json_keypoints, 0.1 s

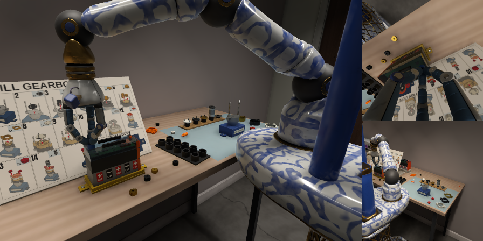R 299 556 137, 1 1 -100, 75 66 1, 2, tips 0 -9 147, 8 5 148, -8 4 148. Base. Camera -203 594 332, 81 -50 -30, -52 -85 2
{"arm": {"points": [298.2, 555.8, 256.8, 290.7, 549.1, 136.7, 307.4, 563.7, 136.9], "thumb": [0.0, -8.6, 147.3], "index": [8.1, 4.8, 147.6], "middle": [-8.1, 4.5, 147.8]}, "base": [0.0, 0.0, 0.000]}

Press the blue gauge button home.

{"arm": {"points": [297.8, 555.7, 248.0, 291.1, 549.6, 127.9, 306.2, 562.8, 128.1], "thumb": [0.0, -3.5, 144.2], "index": [0.6, 0.8, 143.1], "middle": [-0.5, 0.4, 143.2]}, "base": [0.0, 0.2, 0.000]}
